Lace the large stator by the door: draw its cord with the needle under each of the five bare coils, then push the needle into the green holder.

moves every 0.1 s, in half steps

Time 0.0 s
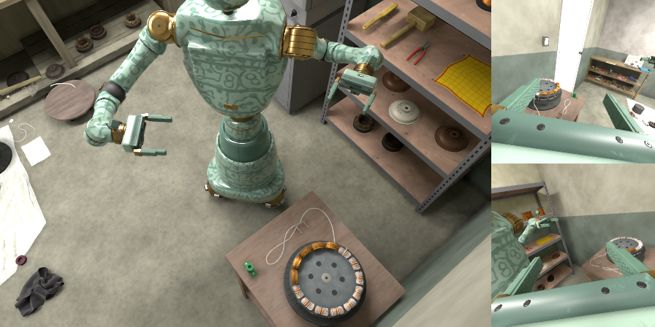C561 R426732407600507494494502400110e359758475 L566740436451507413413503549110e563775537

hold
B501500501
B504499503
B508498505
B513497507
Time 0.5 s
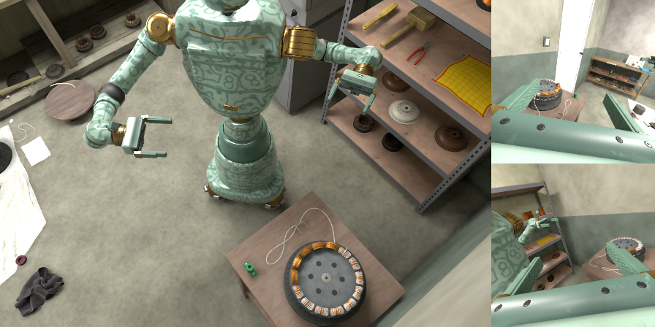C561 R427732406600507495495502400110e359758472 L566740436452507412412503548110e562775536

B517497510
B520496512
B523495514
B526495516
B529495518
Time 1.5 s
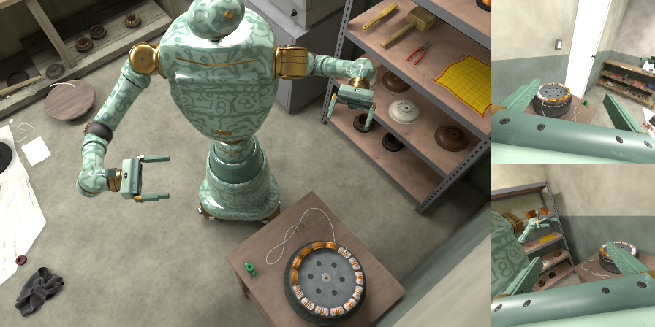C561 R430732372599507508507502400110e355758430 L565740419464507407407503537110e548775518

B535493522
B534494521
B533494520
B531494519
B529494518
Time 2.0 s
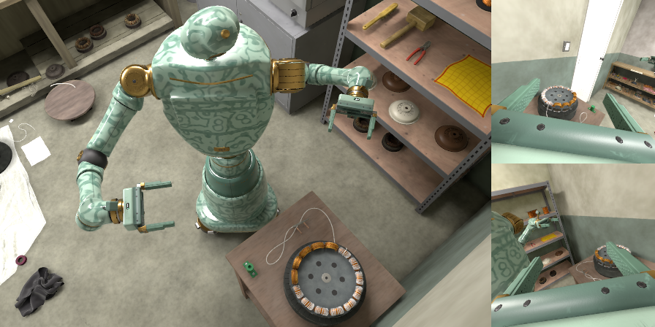C561 R435732349598507516516502401110e355758403 L565740408472507404404503529110e541775507

B526495516
B523495514
B519496512
B516497510
B513498508
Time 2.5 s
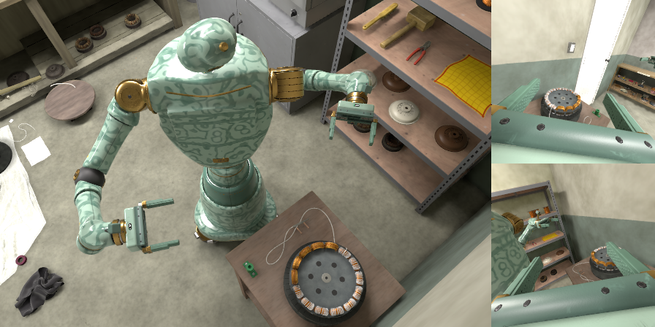C561 R438732338598507521521502402110e356758385 L565740403476507403403503524110e536775499

B509498505
hold
hold
hold
hold
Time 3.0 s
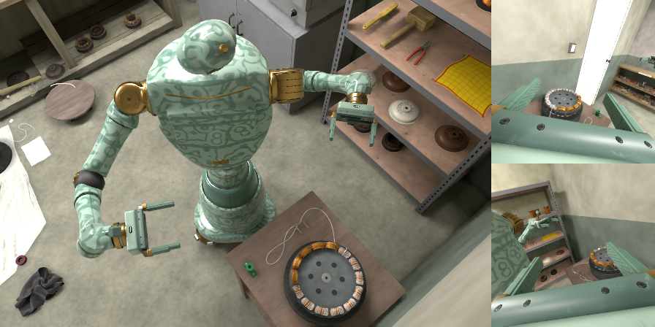C561 R439732336597507521521502402110e356758382 L566740402477507403403503523110e535775497

hold
hold
hold
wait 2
R500500500
L500498500
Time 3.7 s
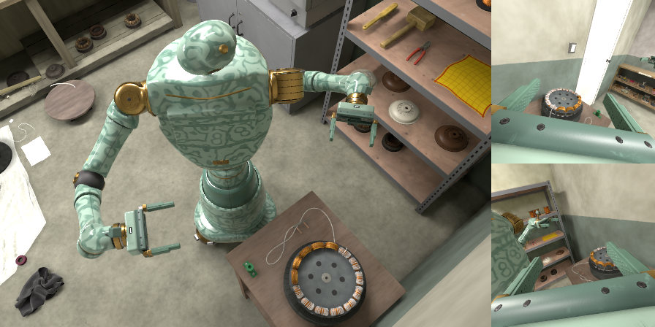C561 R439732335597507521521502402110e356758382 L566740401477507403403503523110e535775497

L497494497497502503500
L492488491491504505500e503504495
L490482485488508508500e510504494
L487474479483510511500e517504489
L485466473479512515500e520508483
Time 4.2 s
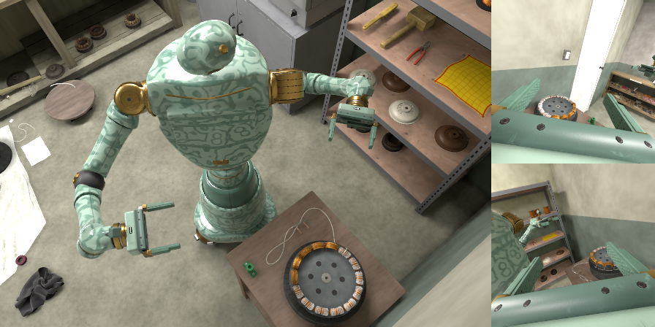C561 R439732335597507521521502402110e356758382 L564737399472499404404500528110e538776495

L482460470476514521500e523510481
L484454469472516526500e527510477
L486450468472518532500e529510472
L490448464473518539500e532510467
L495448460474518546500e535510464
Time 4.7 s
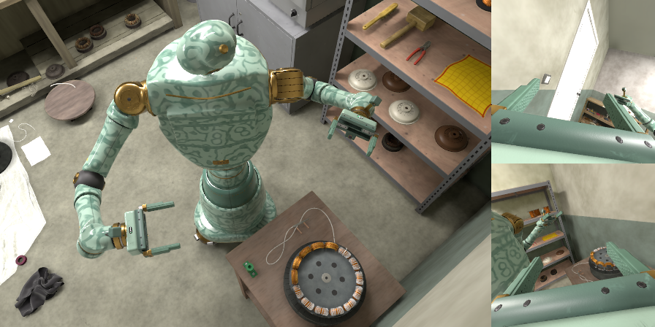C561 R439732335597507521521502402110e356758382 L559723389462464415413484546110e546778488

L499454456478520551500e536510462
L504462449487520556500e537506458
L508476438495520559500e539504456
L509494424505522564500e542502454
L504514410516522565500e543498452
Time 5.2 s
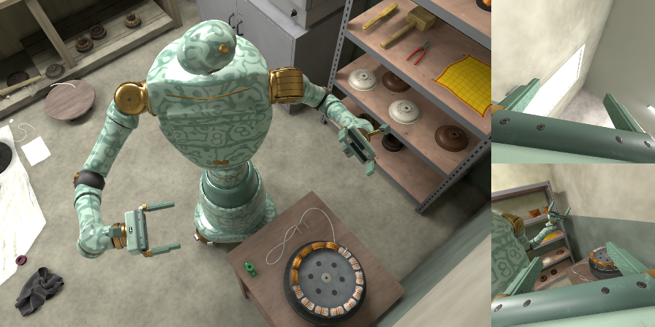C561 R439732335597507521521502402110e356758382 L560714373473437427443449565110e557780476

L494538397529524565500e543492452
L478568388542526561500e543488452
L455596386555526555500e543484452
L432624393568530549500
L404640406577536550500
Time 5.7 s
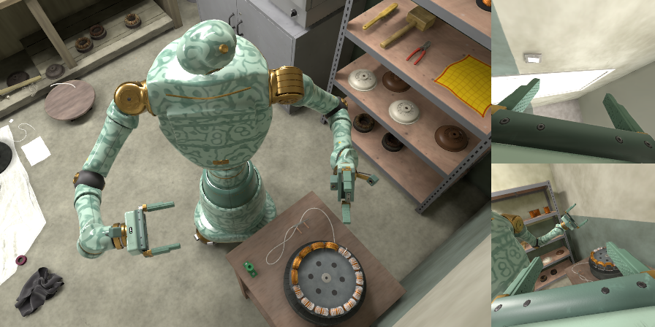C561 R439732335597507521521502402110e356758382 L554730346484455412493412546110e569777462

L383636421582538556500
L367618443582538559500e518496413
L358604466582536556500e510496407
L353596491584532546500e512488403
L363592515587528534500e513476405
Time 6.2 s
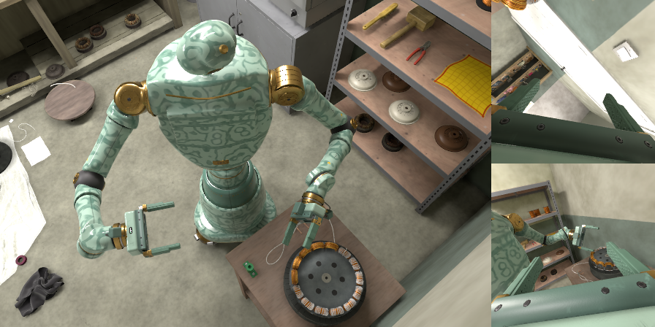C561 R439732335597507521521502402110e356758382 L514765328455516412547421461110e573776439

L384590536586524521500e511468409
L406588557585518507500e512460413
L434586570583512492500e512456419
L464578575578508483500e509452427
L494570579570502474500e508450435
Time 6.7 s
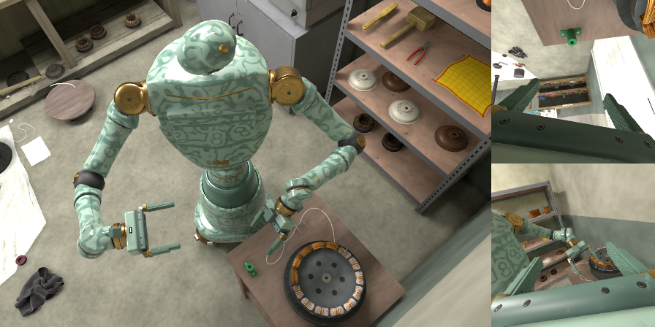C561 R439732335597507521521502402110e356758382 L492787341443565450541470414110e575767417

L519560578564498467500e507450441
L540548571556494460500e506448445
L556536563547490457500e505448454
L567526553542488456500e503450461
L572514547535488457500e503452466
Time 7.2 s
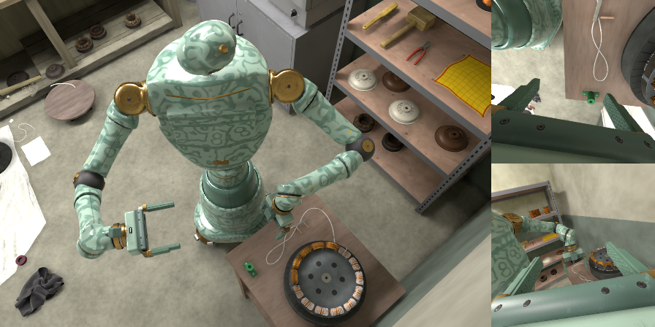C561 R439732335597507521521502402110e356758382 L501803360473596491543504410110e577753404

L572506538527488458500e504454471
L571498531522488461500e503458476
L566492525518490463500e502462480
L559490520514490467500e500468484
L551488514511492472500e502470487
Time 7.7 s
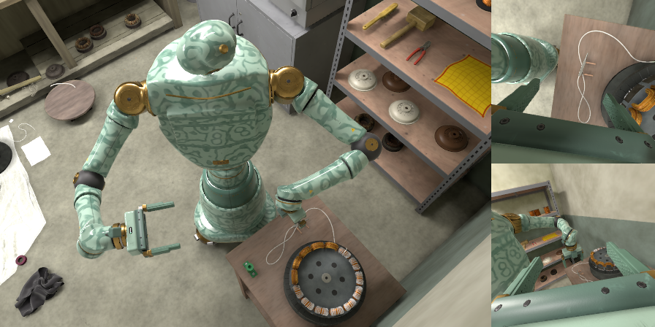C561 R439732335597507521521502402110e356758382 L522804369512598513556505417110e579742399

L540488510507494478500
L529490507504494483500
L521494506504496489500
L513496502502498493500
hold
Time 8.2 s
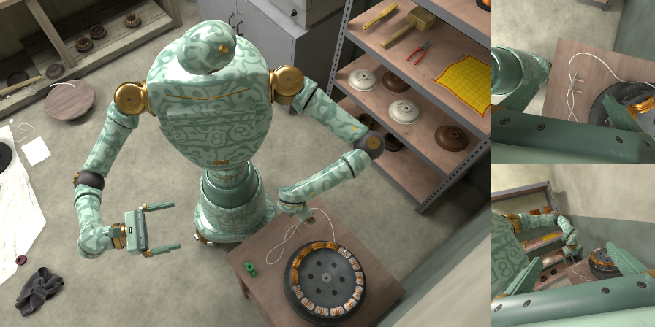C561 R439732335597507521521502402110e356758382 L530802371524595519560500420110e579738398

hold
L498500501500500500460
L500510500500502500460
L500524500500504500460
L500544500500508500460
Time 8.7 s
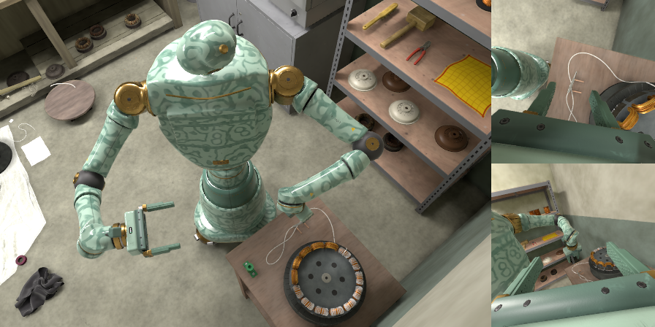C561 R439732335597507521521502402110e356758382 L530805371525595519559500419058e578740398

L503562497500510500461
L504570499500512500500
L504572499498512501500
L502570499498512501500
L502566499500512500500
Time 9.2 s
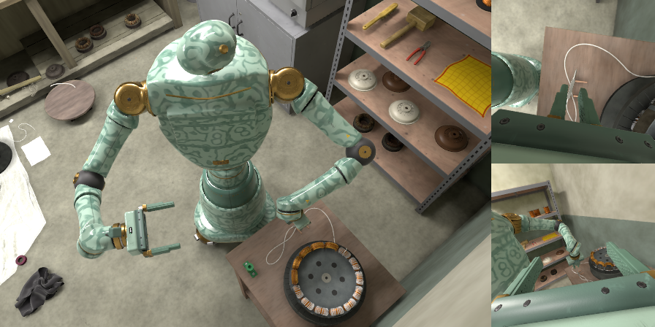C561 R439732335597507521521502402110e356758382 L530824370527595516550501413019e575751400

L502550499500510500500
L502532499
L500514500497502500500
hold
hold
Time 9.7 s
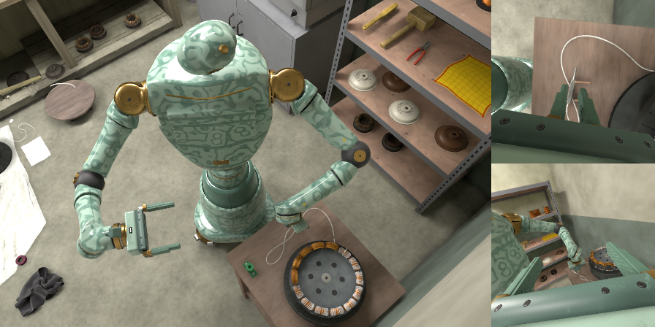C561 R439732335597507521521502402110e356758382 L530832369528595514546500411019e573755400

hold
hold
L500508500
L500518500
L498522501
L498522501
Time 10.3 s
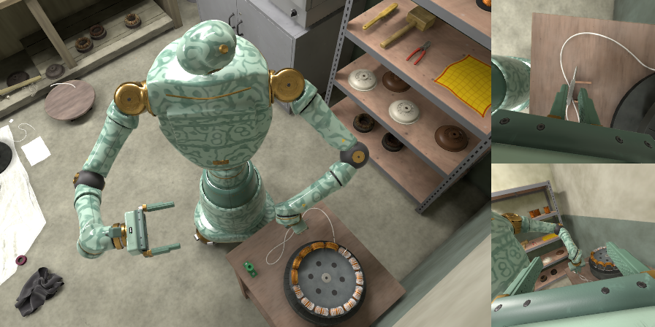C561 R439732335597507521521502402110e356758382 L530835369528595514546500411019e572757400

L501522502
L501518502
L500516500
L498514501
hold
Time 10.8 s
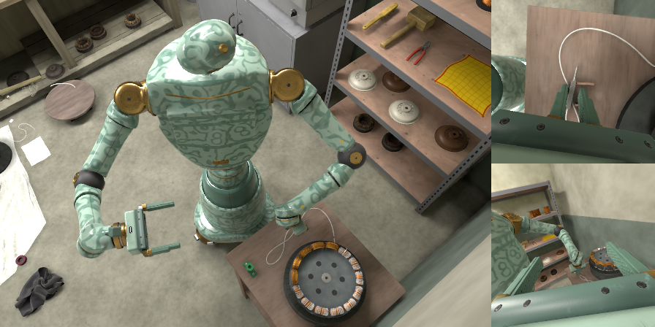C561 R439732336597507521521502402110e356758382 L530839369528595514546499411019e571759401

hold
hold
hold
L498506501501500502481
L498498501
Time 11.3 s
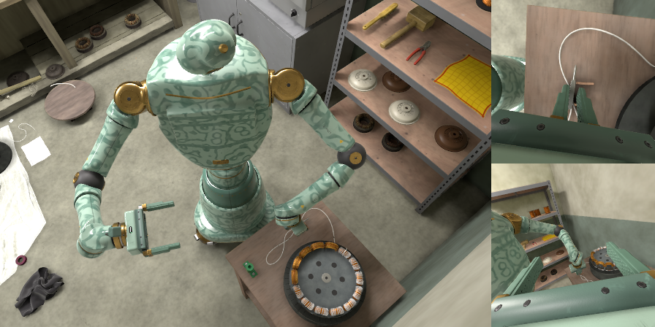C561 R439732336597507521521502402110e356758382 L530839369528595514546499411007e571759401

hold
hold
L502498499
hold
hold
hold
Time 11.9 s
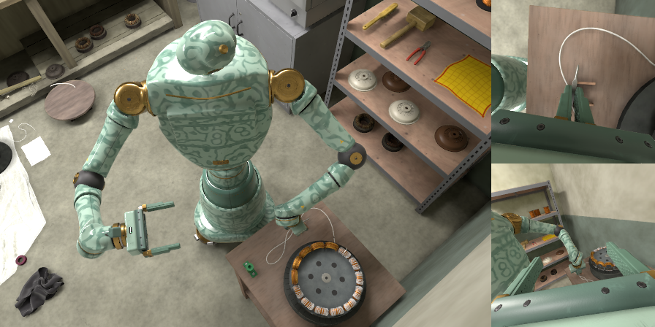C561 R439732335597507521521502402110e356758382 L530839370528595514546500411007e571759401

L502490499
L498482501
L494480505
L487484509
L478494514
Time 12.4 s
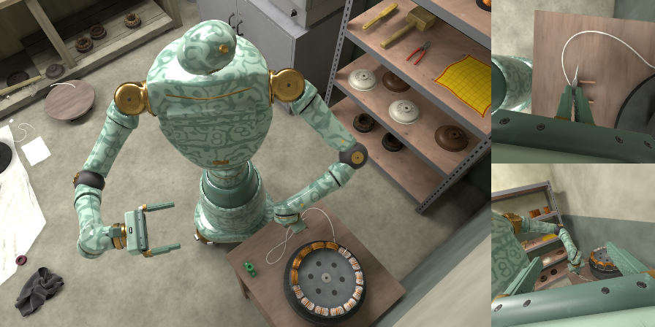C561 R439732335597507521521502402110e356758382 L529836370528595514546499411007e571757400

L472500519
L475508516
L485514510
L494516505
L497514503
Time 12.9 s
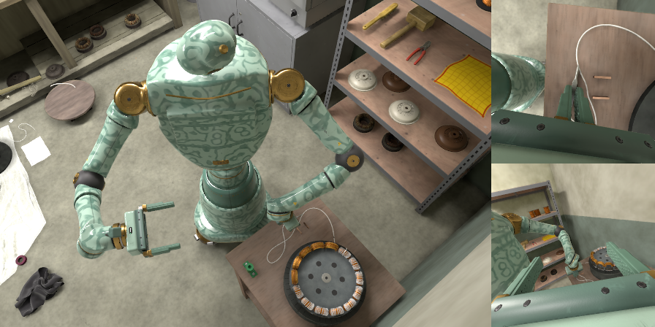C561 R439732335597507521521502402110e356758382 L524837374528595514546500411007e569760399

L498508501
L501502502500500500514
hold
hold
hold
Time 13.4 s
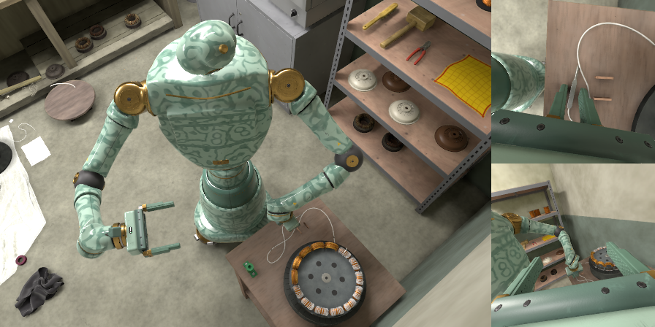C561 R439732335597507521521502402110e356758382 L523839374528595514546500411021e568760399

hold
hold
L495498497
L489494493
L486496493
L484500493
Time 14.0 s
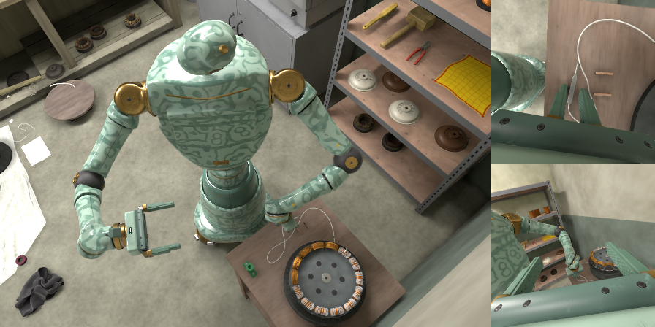C561 R439732335597507521521502402110e356758382 L522838373528595514546500411021e567761398

L486506496
L493508498
hold
L497506500500500503479
hold
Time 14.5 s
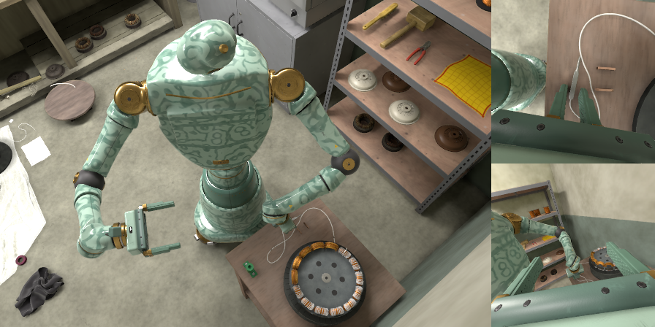C561 R439732336597507521521502402110e356758382 L520839372528595514546499411019e566761397

hold
hold
hold
hold
R490504503 L495492504
R477510510501498502500 L495476504501502502500
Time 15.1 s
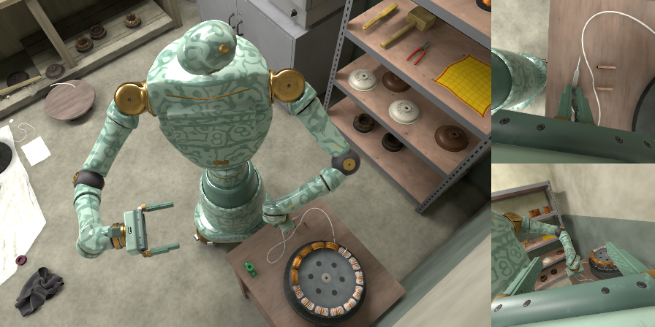C561 R438733336597507521521502402110e355758383 L520838372527595514546500411007e566761397

R456520519503496503500 L497454503500504500500
R437530528501496504500 L498438501500508500500
R424538534502496506500 L500432500502520499500
R416544537502494506500 L500430497502532499500
R412546541504494505500 L500428494501542502500
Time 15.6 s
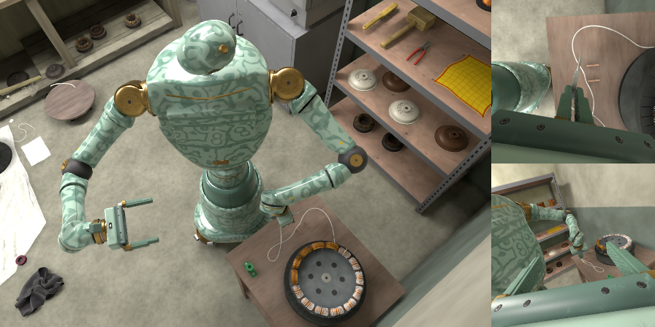C561 R418743344596511525525505403110e344757394 L519820372530595508528500404007e569753394

R410546540505494506500 L503430492501552502500e514472498
R412544539504496507500 L511440491501556502500
R412544539504496507500 L518452490501556502500
R413544540504498507500 L528468489500556500500
R415544539504500507500 L536482490500556500500
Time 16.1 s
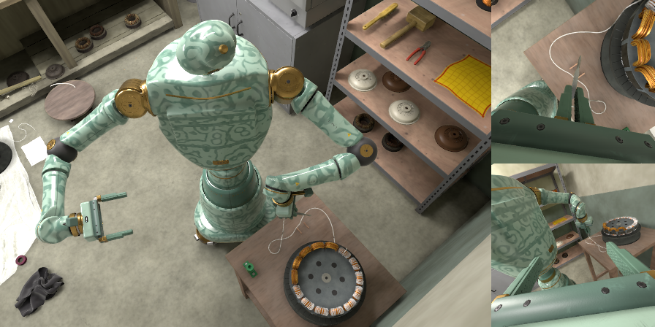C561 R394755354595516528526511404110e331750409 L524807370530595492475500403007e576746398

R422542535 L546494492501556502500
R432536529504500505500 L553500491501556502500
R450526522 L555504490500556500500
R470516515 L552504490500556500500
R487508509500498503500 L552504490501556502500
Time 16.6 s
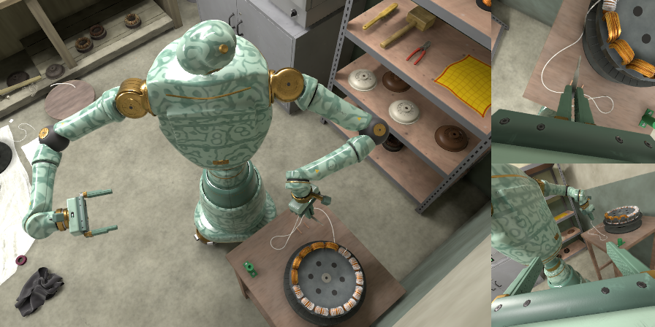C561 R380763360594518528526513404110e326744417 L538807366522595478430500429007e587744414

L552504490501558502500
L552504490500558503500
L552504493500556503500
L550502491500556503500
L549502492501556502500
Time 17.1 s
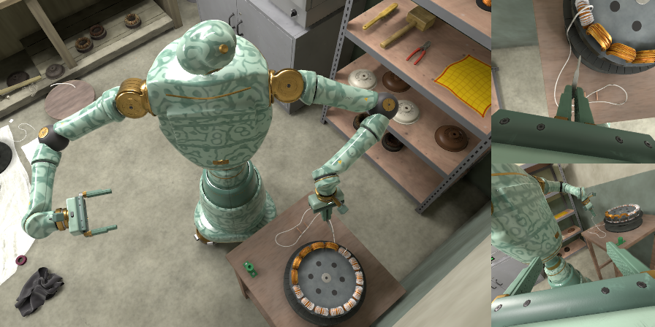C561 R380763361594519528526514404110e326743417 L552808364508595470403500475007e594734430

L544504494501556502500
L539504490500552503500
L525506486500546503500
L513508481500540500500
L502506480500532500500
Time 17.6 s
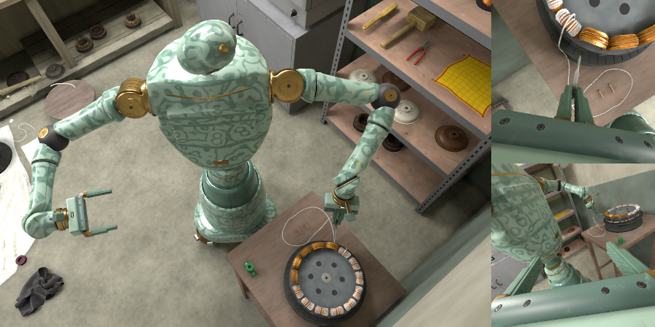C561 R380763361594519528526514404110e326743417 L560810360495595470402500518007e596729436

L496504483498522501500
hold
L499502498500502500500
hold
hold
